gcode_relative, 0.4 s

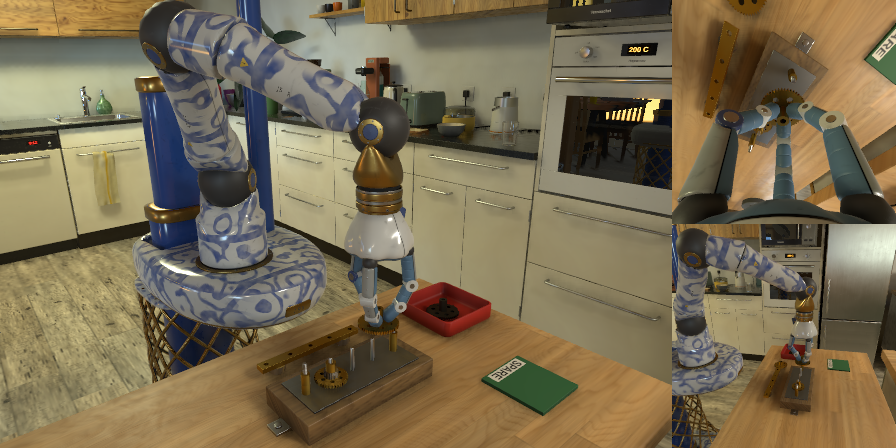R 505 -25 959, 0 0 -100, 100 -5 0, 9, tips 0 -14 146, 11 6 146, -10 5 147. Base. Camera 932 -462 1288, -72 62 -31, 65 76 -2

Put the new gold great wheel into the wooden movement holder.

G91 G1 X-3.6 Y-3.6 Z-11.1 A0.0 B0.0 C0.0 S0.0
